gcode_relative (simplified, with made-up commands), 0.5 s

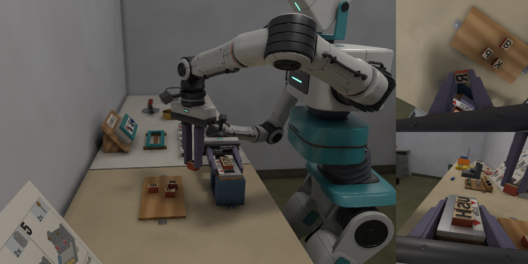R 364 107 89, -10 98 -17, 99 10 1, 70. L 468 172 144, -1 0 -100, 73 -69 -1, 29. Base. Camera 456 997 505, 0 -95 -31, -100 0 0

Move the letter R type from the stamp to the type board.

T1 G91 G1 X0.0 Y0.0 Z0.0 A0.0 B0.0 C0.0 S50.0
T2 G91 G1 X51.7 Y17.5 Z-43.9 A-0.3 B0.0 C-38.2 S13.9
